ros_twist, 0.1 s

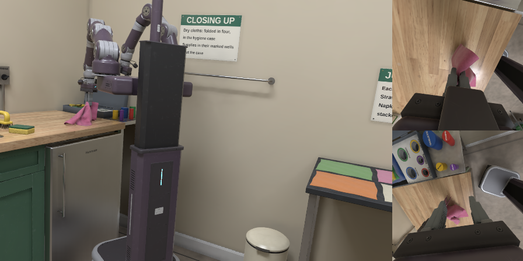R 448 -56 1154, 18 10 -98, -88 -43 -21, 54. L 510 117 1024, 0 0 -100, -89 -46 0, 9. Base. Camera -1436 775 1270, 78 -60 -18, -60 -80 9

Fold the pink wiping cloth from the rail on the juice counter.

right_twist: {linear: {x: -0.001, y: -0.003, z: 0.000}, angular: {x: 0.00, y: 0.00, z: 0.00}}
right_gripper: {position: 0.054}
left_twist: {linear: {x: 0.049, y: -0.033, z: -0.083}, angular: {x: 0.00, y: 0.00, z: 0.00}}
left_gripper: {position: 0.004}
cmd_vel: {linear: {x: 0.000, y: 0.000}, angular: {z: 0.00}}
